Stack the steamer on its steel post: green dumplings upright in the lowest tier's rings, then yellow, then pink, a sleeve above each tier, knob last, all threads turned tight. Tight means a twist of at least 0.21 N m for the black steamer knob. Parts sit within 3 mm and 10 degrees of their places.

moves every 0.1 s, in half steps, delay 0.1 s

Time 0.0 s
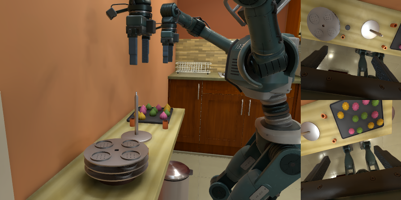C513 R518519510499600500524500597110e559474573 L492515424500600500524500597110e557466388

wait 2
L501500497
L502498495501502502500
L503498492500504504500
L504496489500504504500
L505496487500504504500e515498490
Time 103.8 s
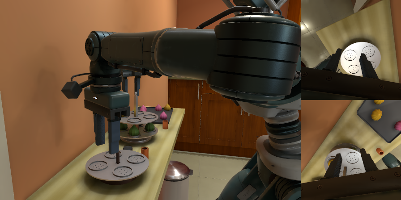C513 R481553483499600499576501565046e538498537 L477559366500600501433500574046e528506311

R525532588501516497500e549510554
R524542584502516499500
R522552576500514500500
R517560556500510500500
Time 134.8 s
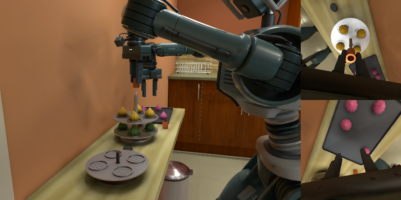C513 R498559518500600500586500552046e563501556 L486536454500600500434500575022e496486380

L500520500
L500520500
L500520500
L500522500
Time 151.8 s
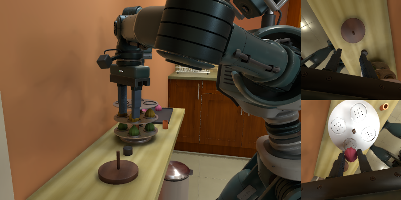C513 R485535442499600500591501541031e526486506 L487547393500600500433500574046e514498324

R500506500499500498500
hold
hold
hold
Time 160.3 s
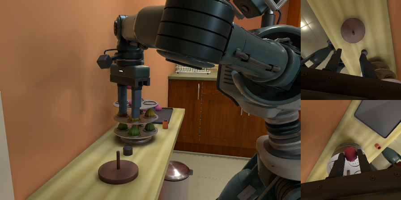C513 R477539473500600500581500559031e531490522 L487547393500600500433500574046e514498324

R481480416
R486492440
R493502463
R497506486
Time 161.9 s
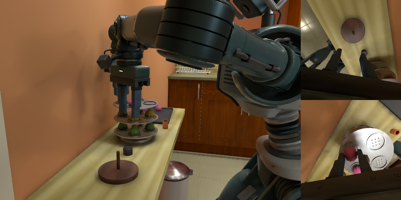C513 R473547456500600500581500559031e525494510 L487547393500600500433500574046e514498324

R500514500500500500515
hold
hold
hold
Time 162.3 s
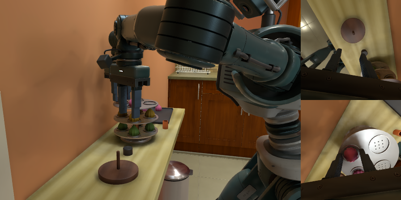C513 R473551456500600500581500559046e525496511 L487547393500600500433500574046e514498324

hold
hold
R500488500
R501472502
R502448508
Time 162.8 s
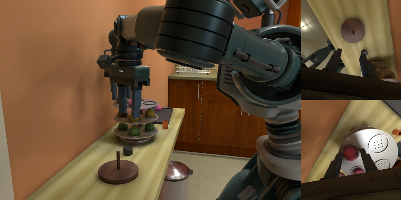C513 R473548456500600500581500559046e525495511 L487547393500600500433500574046e514498324

R504432522500498500500
R510446553500496500500
R516474583500496500500
R518496600500492500500
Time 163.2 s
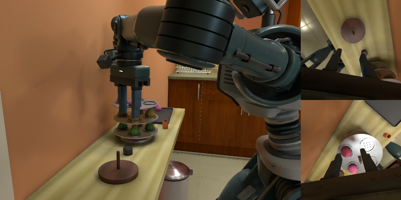C513 R475537464500600500580500561046e527491515 L487547393500600500433500574046e514498324

R519512602500490500500e540506576
R518520600500488500500e542510571
R517522599500486500500e543514566
R519524602500486500500
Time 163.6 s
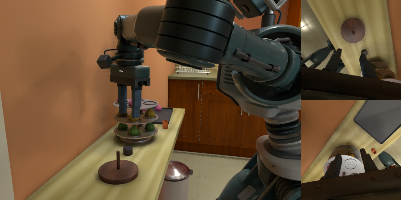C513 R479541490500600500573500568046e539493535 L487547393500600500433500574046e514498323

R518524600500488500500
R518524600502488499500
R517522599502488499500
R518522600500488500500
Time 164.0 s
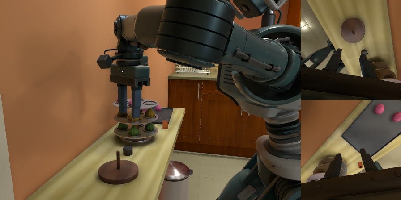C513 R483546512500600500566500575046e550498547 L487547393500600500433500574046e514498323

R518524600500488500500
R519530598500488500500
R516540592500488500500e540518527
R514556582500488500500e535516521
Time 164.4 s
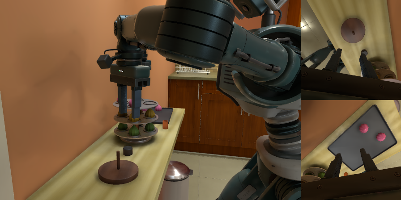C513 R487553534500600499559500581046e560502555 L487547393500600500433500574046e514498323

R512570570502490499500e526528516
R508576547502494499500e512532510
R505576529e510526506
R502558513
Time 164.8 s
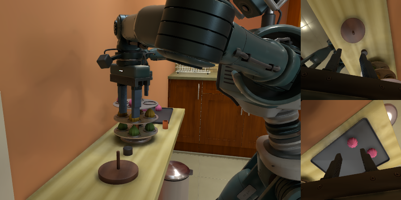C513 R489567545500600500554500584046e563507557 L487547393500600500433500574046e514498323

R500536504
R500516500
hold
hold
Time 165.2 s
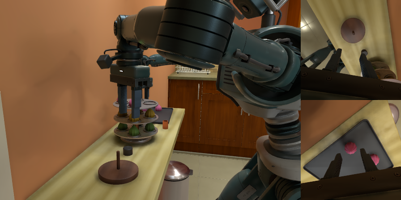C513 R489574546500600500554500584046e563510557 L487547393500600500433500574046e514498324

R500500500500498500500
hold
hold
R497510499
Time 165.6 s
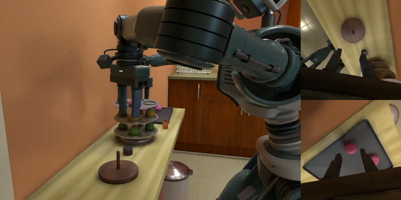C513 R489574546500600500554500584046e563510557 L487547393500600500433500574046e514498324

R497522499
R498536501
R500540500
R500530500
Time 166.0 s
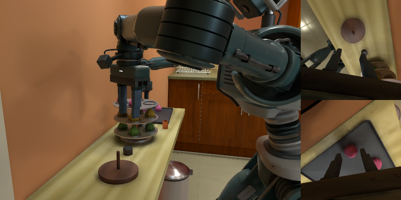C513 R489580546501600500554500584046e562512557 L487547393500600500433500574046e514498324

R500516500
R500506500
hold
hold
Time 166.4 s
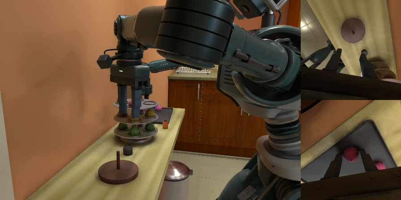C513 R489583546500600500554500584046e562513557 L487547393500600500433500574046e514498324

R500500500500500500488
hold
hold
hold
R500500500500500500495
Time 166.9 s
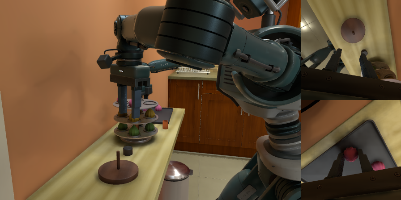C513 R489583546500600500554500584035e562513557 L487547393500600500433500574046e514498324

hold
hold
hold
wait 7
R500488500
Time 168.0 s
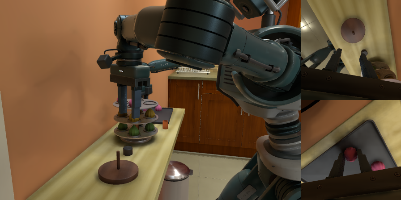C513 R489583546500600500554500584031e562513557 L487547393500600500433500574046e514498324

R500472500
R501450497
R502428490
R503416474
